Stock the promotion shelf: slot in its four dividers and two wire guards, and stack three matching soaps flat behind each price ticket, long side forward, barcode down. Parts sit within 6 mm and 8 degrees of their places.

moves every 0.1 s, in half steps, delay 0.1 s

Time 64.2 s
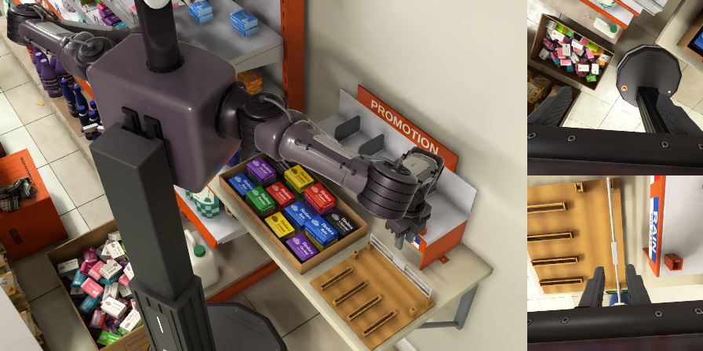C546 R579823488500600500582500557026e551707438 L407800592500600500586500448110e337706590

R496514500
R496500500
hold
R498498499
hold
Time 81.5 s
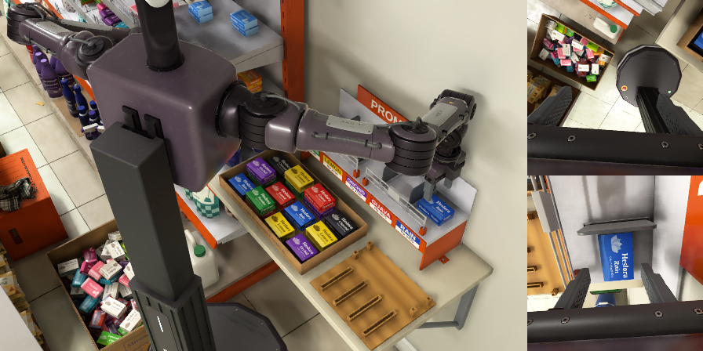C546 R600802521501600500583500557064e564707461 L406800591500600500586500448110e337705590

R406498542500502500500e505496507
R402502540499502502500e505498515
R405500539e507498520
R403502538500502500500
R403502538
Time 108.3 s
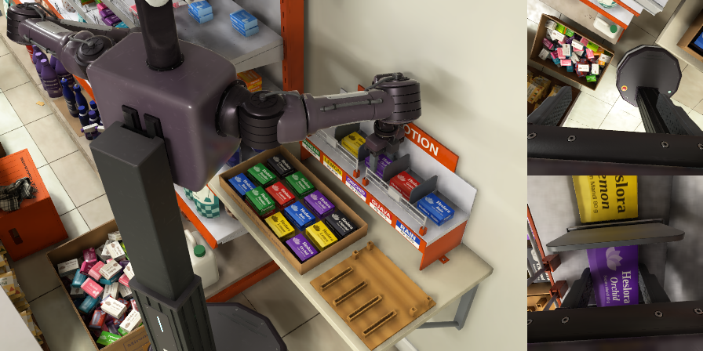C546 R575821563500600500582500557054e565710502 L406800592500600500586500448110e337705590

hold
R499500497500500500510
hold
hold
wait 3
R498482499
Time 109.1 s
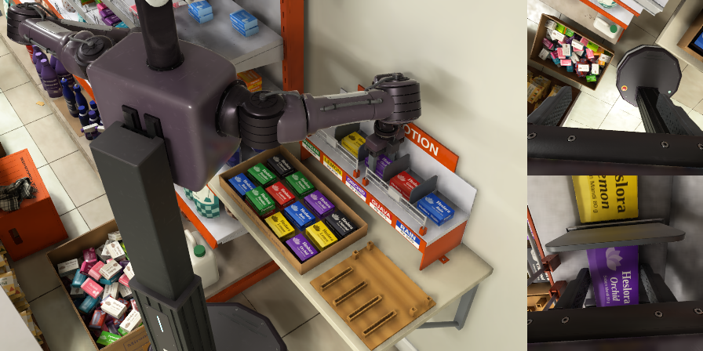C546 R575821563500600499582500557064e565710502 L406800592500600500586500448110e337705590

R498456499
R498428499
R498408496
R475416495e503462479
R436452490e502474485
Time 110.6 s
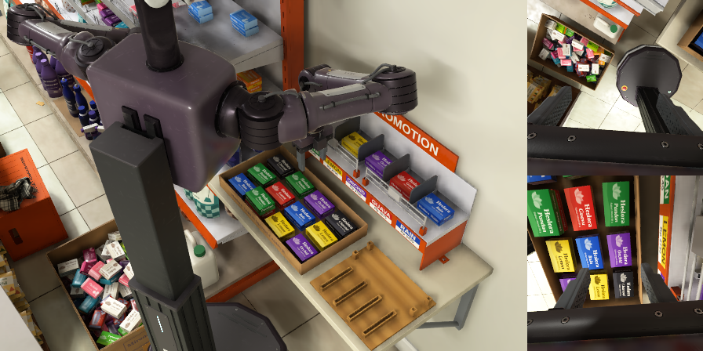C546 R518813558500600499584500555064e562709511 L406800592500600500586500448110e337706590

R408550488
R408552488
R408550488500502500500e453548565
R409550489e447548562
R420544490e450546550
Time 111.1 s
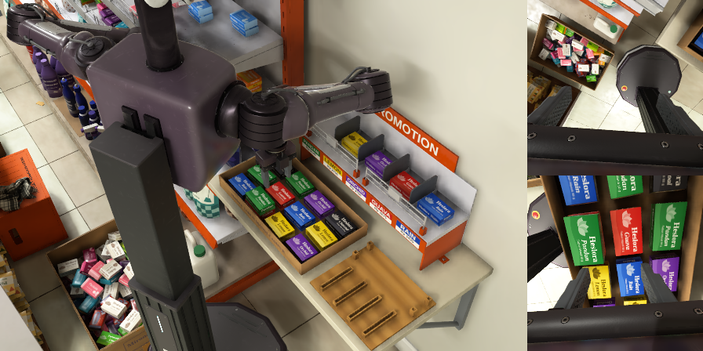C546 R492828555500600500585500553064e551723528 L406800592500600500586500448110e337706590

R437534489e459538534
R461520491
R484508495
hold
hold
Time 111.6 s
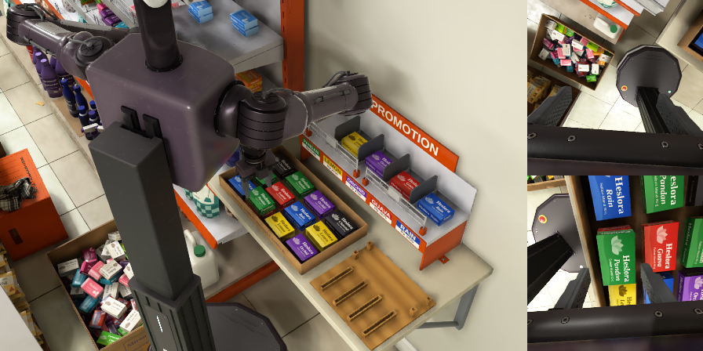C546 R482833554500600500585500553064e544729533 L406800592500600500586500448110e337706590

hold
hold
R505516499502502501500
R511534502
R510542499
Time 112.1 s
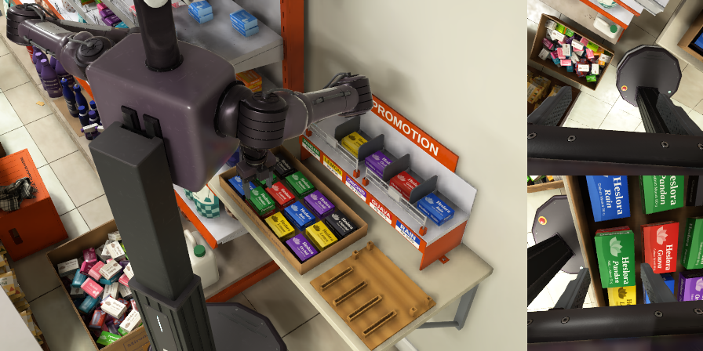C546 R483837554500600500585500552064e544731532 L406800592500600500586500448110e337706590

R505542499
R501538498
R499530497
R499516497
R501504498
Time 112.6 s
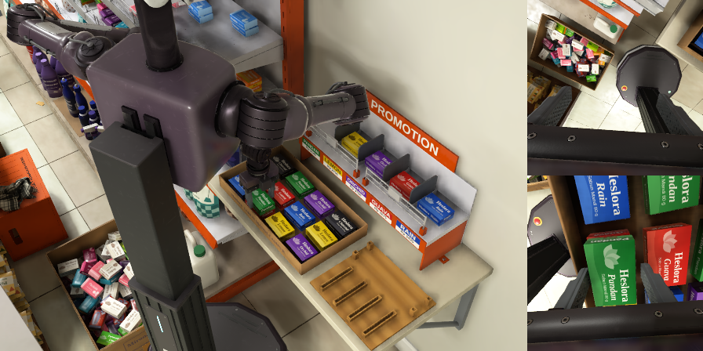C546 R484846555500600500585500552064e542736531 L406800592500600500586500448110e337706590

hold
hold
hold
R499498497500500500487
hold
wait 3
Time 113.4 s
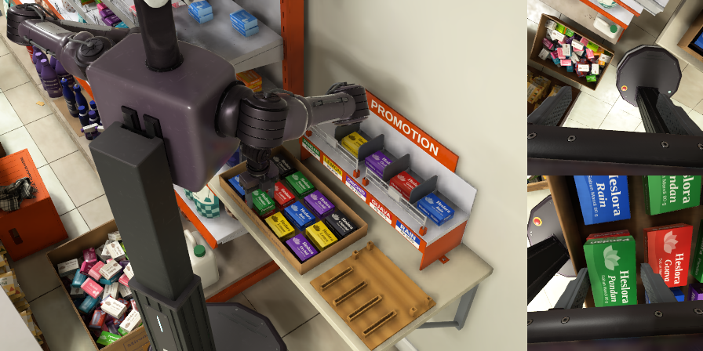C546 R483846554500600500585500552054e542736531 L406800592500600500586500448110e337706590

hold
R501496498
R502478497e503484506
R501454498
R505432503
R514416508
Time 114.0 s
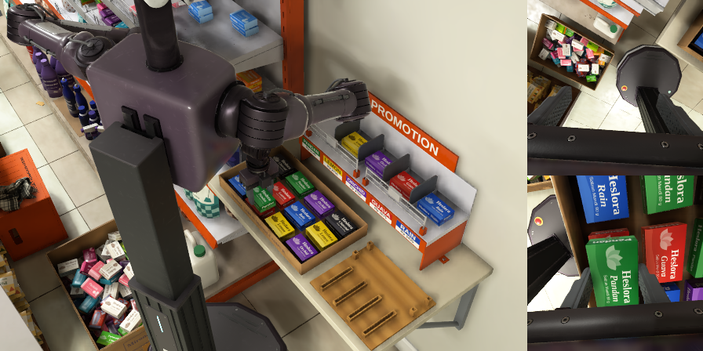C546 R484839555500600500585500552054e545730532 L406800592500600500586500448110e337706590

R536420526500498500500
R554432546e526442492
R564438554500498500500e525442489
R566440557500498500500
R567440556500498500500
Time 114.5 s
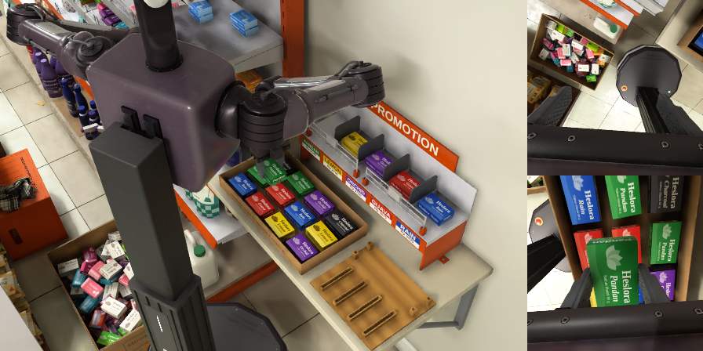C546 R496819566500600500584500554054e552716528 L406800592500600500586500448110e337706590

R565440555500498500500
R567440556501496498500
R566442557e503460499
R568448558500498500500e500464504
R571458560e494470510
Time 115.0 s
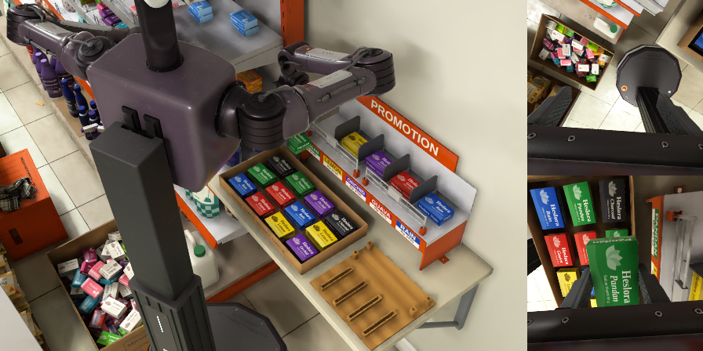C546 R515803582500600500583500556054e555705526 L406800592500600500586500448110e337706589

R576474563
R579490567
R579500567
R576504563
R561504550
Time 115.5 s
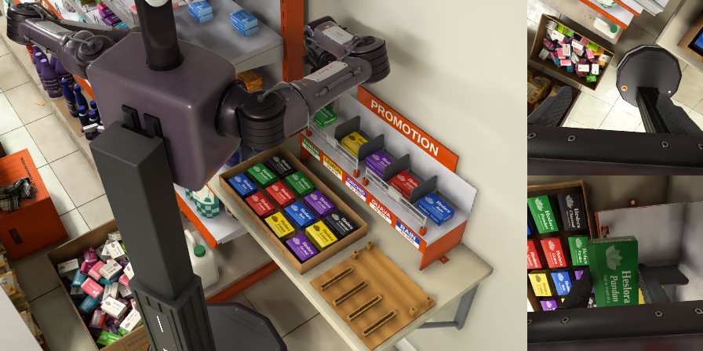C546 R536799601499600500583501556054e549704534 L406800592500600500586500448110e337705590

R544502535
R523500516
hold
R500498496
hold
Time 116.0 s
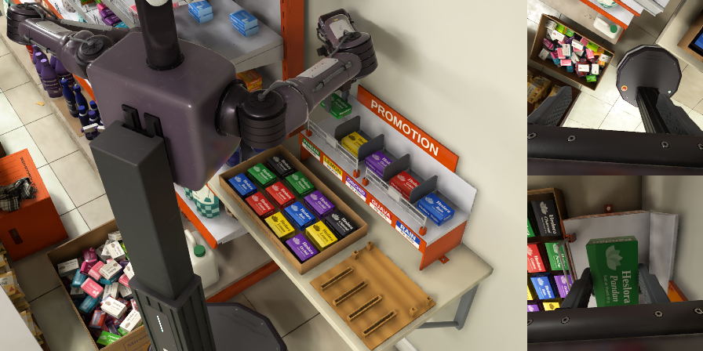C546 R544799608500600500583500556054e545705538 L406800592500600500586500448110e337705589

R502502497
R502522497
R500546496
R500564496
R500570496
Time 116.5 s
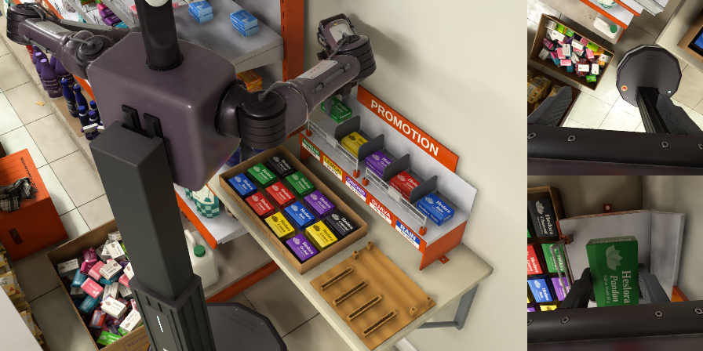C546 R544807608500600500583500556054e543710539 L406800592500600500586500448110e337705590

R500560496503498499500
R500546496
R500532496500500500500
R499520497
R499508497
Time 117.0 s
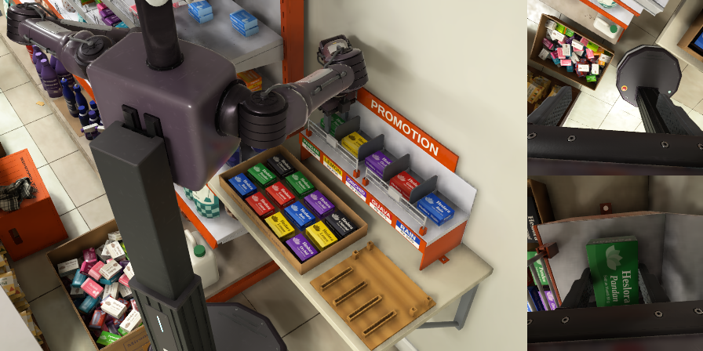C546 R544821608500600500582500557054e540718541 L406800592500600500586500448110e337705590

hold
hold
R500502496500500500510
hold
hold
hold
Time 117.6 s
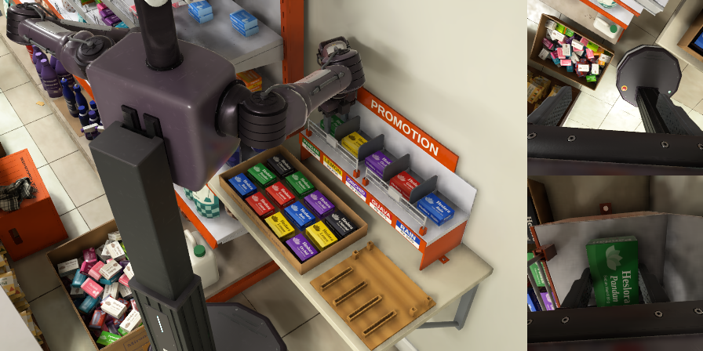C546 R544821608500600500582500557058e539718541 L406800592500600500586500448110e337705590

hold
hold
R500482496e501486503
R500456496
R500430496
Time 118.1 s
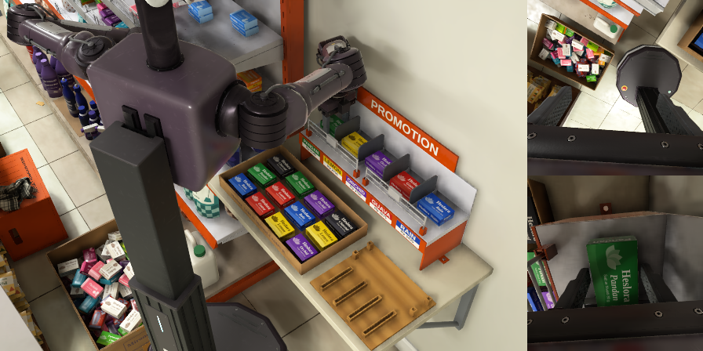C546 R544817608500600500582500557064e541715541 L406800592500600500586500448110e337706589

R499408495
R484416479
R461448452500502500500
R443480432500504500500e539484458
R433494424500504500500e532492461
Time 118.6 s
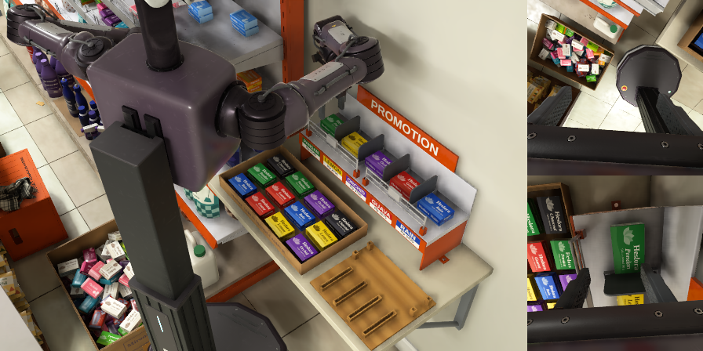C546 R537801600500600501583499556064e551704531 L406800592500600500586500448110e337706589

R428502421499504502500e525502466
R427504423499504502500e521506473
R433520428499504502500
R444546437
R461570452500502500500
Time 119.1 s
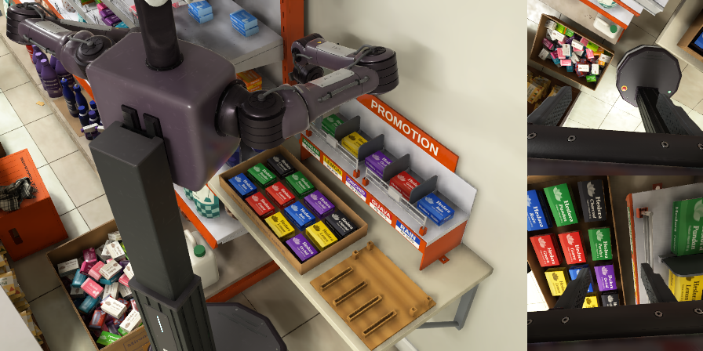C546 R518806580500600501585500553064e556708524 L406800592500600500586500448110e337705590

R478588471500502500500
R490600482e484550516
R494602490e480550518
R498588492
R499568495
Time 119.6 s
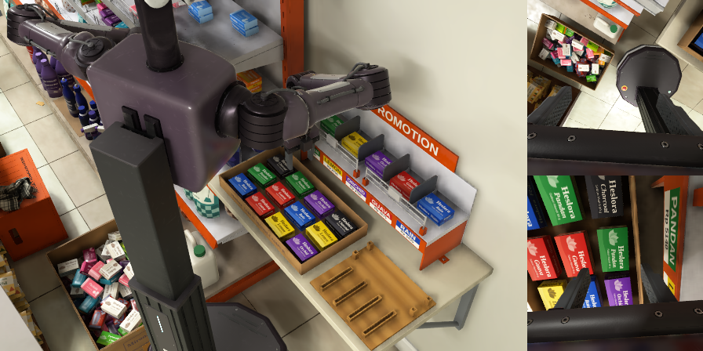C546 R515832576500600500586500552064e552721527 L406800592500600500586500448110e337706589

R500542496
R501516498
hold
R499498497500502500500
hold
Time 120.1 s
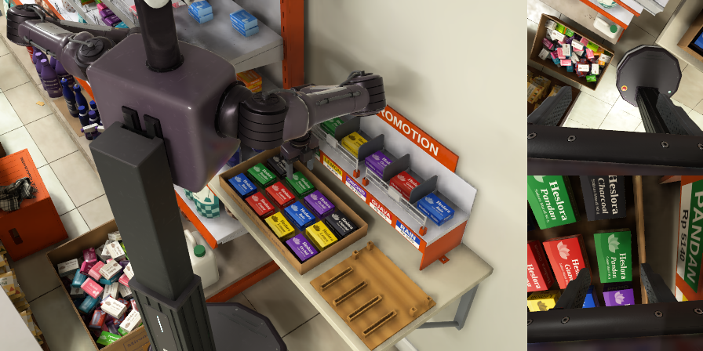C546 R514838576500600500586500551064e551725527 L406800592500600500586500448110e337706589

hold
R498520496
R494540494
R496542495
R499536497
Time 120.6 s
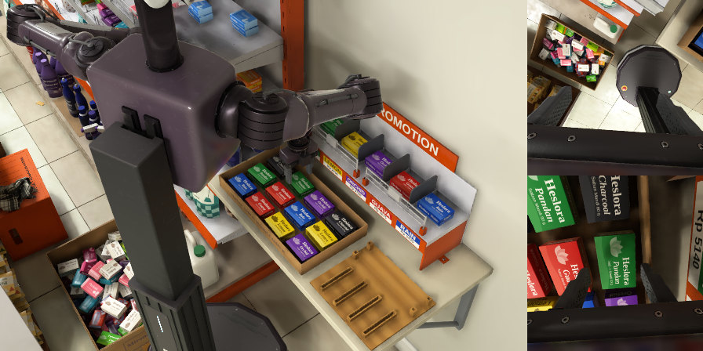C546 R514845575500600500586500551064e549729528 L406800592500600500586500448110e337706589

R499532497
R499528497e485512510
R501516498
hold
hold
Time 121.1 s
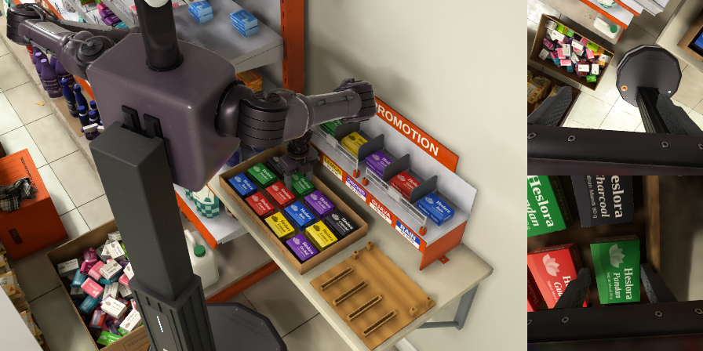C546 R513851575500600500586500551064e546732529 L406800592500600500586500448110e337706590

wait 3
R501500498500500500487
hold
hold
R500498496
hold
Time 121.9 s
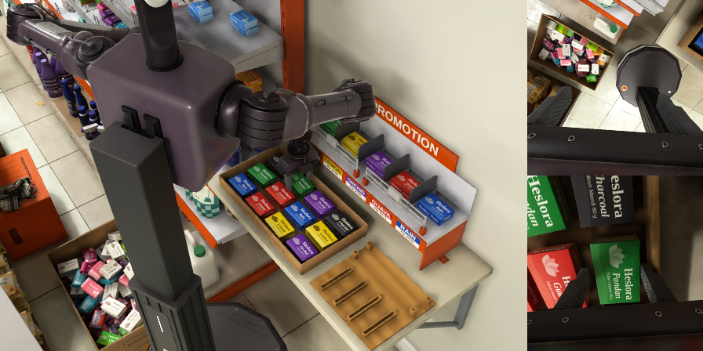C546 R514851575500600500586500551058e546732529 L406800592500600500586500448110e337706590

hold
hold
hold
R501488498
R501468498
R501444498
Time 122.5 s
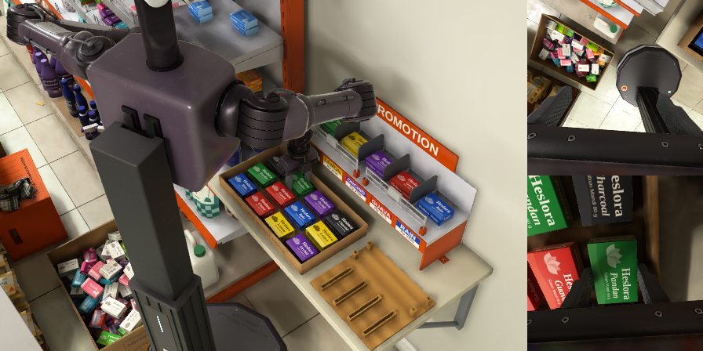C546 R514848575500600500586500551054e547730529 L406800592500600500586500448110e337706590

R499422497
R501408498
R503400502500498500500e523442493
R505398507e514442499
R510400515500496500500e510446499
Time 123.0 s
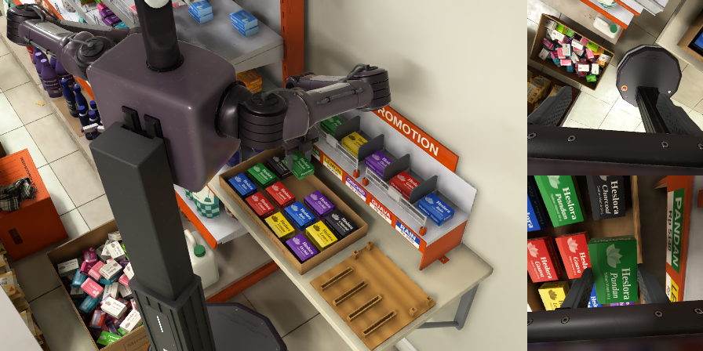C546 R514823577500600501585500552054e554716526 L406800592500600500586500448110e337706589

R513402521500494500500e507446500
R514402524499494502500
R526412531499494502500
R541430545e489444515
R557456557500498500500e481452524
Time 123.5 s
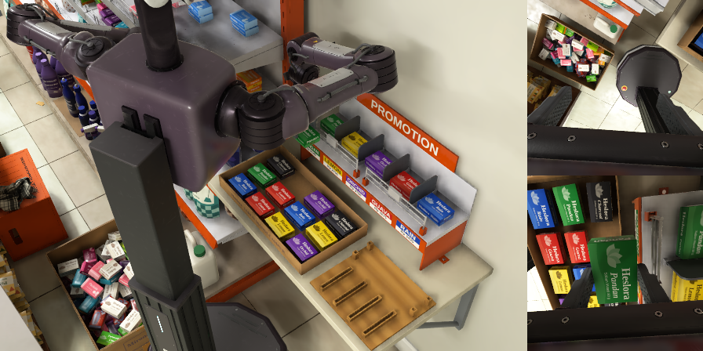C546 R520798586499600500583500556054e555702526 L406800592500600500586500448110e337706590

R570482566
R574500567
R574504567
R566504557
R551502544501500498500
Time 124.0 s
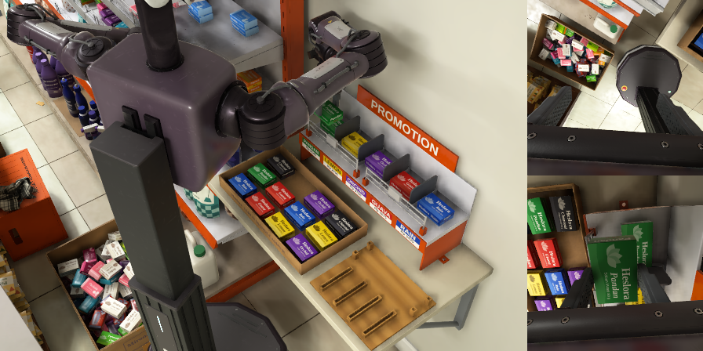C546 R540797604499600500582501557054e548701535 L406800592500600500586500448110e337706589

R531500525
R512498507
hold
hold
hold
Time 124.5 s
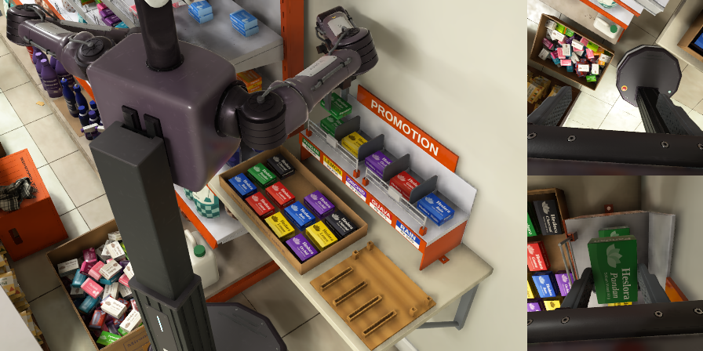C546 R544797608500600500582500557054e545702538 L406800592500600500586500448110e337706589

hold
hold
R500500496
hold
R501500494
hold
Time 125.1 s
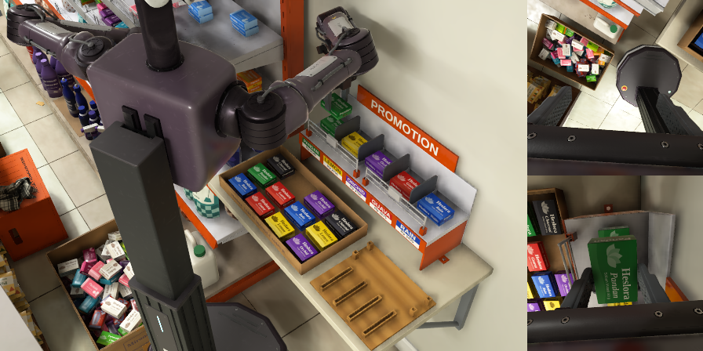C546 R544798608500600500582500557054e545702538 L406800592500600500586500448110e337706589

hold
R499524497
R499550497
R500556496
R499548497
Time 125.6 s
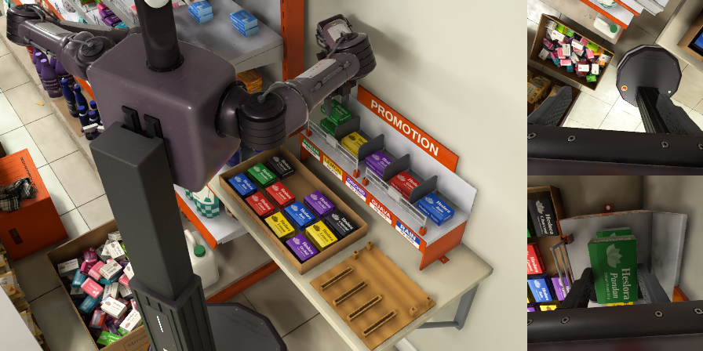C546 R544806608500600500582500557054e544707539 L406800592500600500586500448110e337706589

R500536496e486518512
R500522496
R499508497
hold
hold
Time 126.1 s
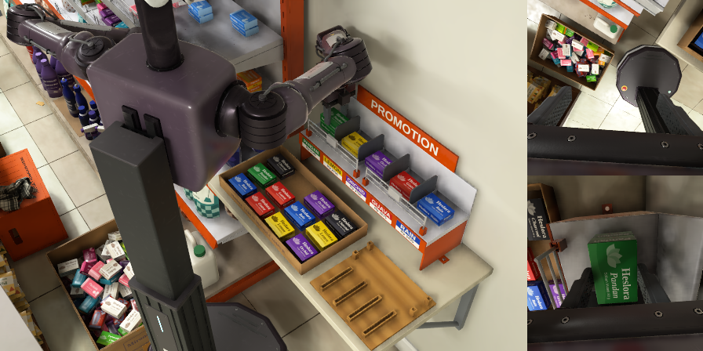C546 R544812608500600500582500557054e542710540 L406800592500600500586500448110e337706589

hold
R500500496500500500510
hold
hold
hold
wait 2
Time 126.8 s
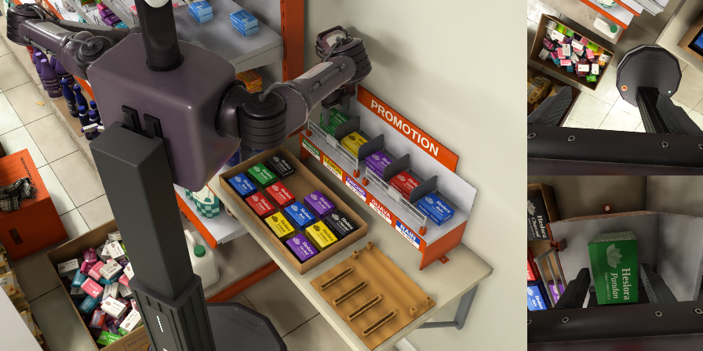C546 R544812608500600500582500557064e542710540 L406800592500600500586500448110e337706589

R500484496
R500458496
R495444481
R486446452
R479462425
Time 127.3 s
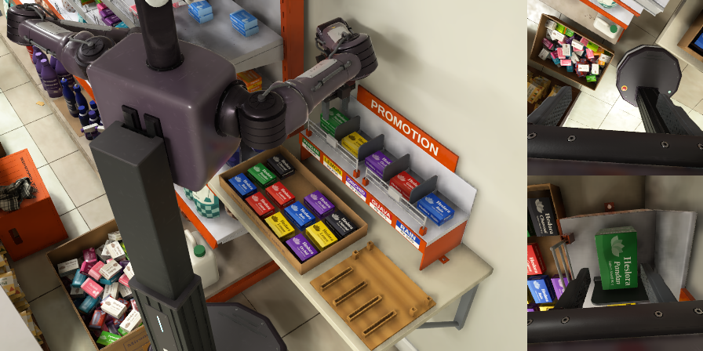C546 R542802604500600500582500557064e548703535 L406800592500600500586500448110e337706589

R474484406
R470500397e542490436
R467504397
R466504399
R467504397
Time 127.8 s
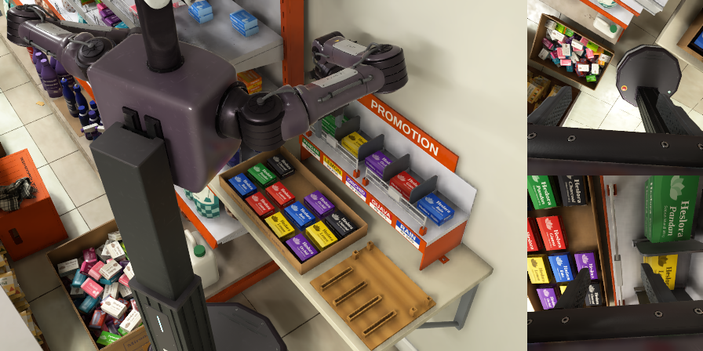C546 R534801577500600501582499557064e561701515 L406800592500600500586500448110e337706589

R471518404
R476544414e515520458
R484570433e509528477
R491588456e498540499
R497598470e494548510
